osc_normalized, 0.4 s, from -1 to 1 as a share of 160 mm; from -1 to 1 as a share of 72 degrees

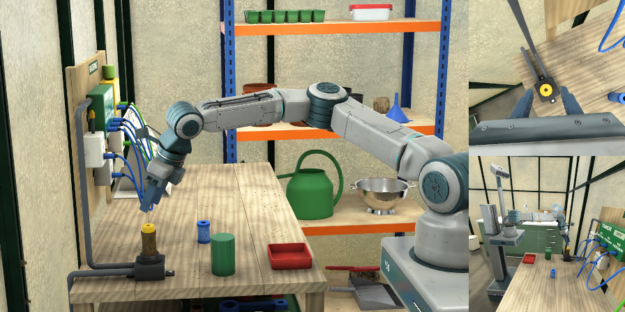R 692 -241 186, 39 -16 -90, -36 -93 1, 50. Base. Camera 578 1206 650, -6 -97 -24, -100 6 -2

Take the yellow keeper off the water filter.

[0.028, 0.002, -0.118, -0.007, -0.013, 0.006, 0.09, 0.000, 0.000, 0.000]
